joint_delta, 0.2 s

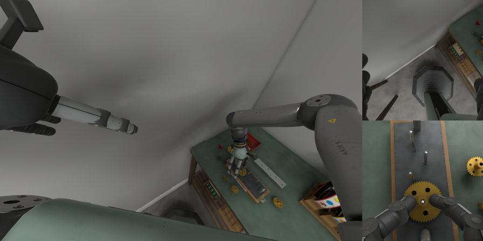R joints 92 18 -139 80 -73 24 17, 442 -289 71, -44 -31 -84, -62 78 3, 15, tips 0 -17 145, 23 88 140, 0 16 147, -23 83 142. L joints 23 132 65 144 -66 67 -82, 243 195 593, 42 0 -91, 0 -100 0, 126, tips 0 76 145, 23 -74 147, 0 -74 147, -23 -74 147. Torso joints 847. Base. Camera 132 13 752, 66 10 -74, 15 -99 0

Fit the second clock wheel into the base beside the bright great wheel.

R500500500501500500500509t500495500i500508493m500504500r500515490 B500500500
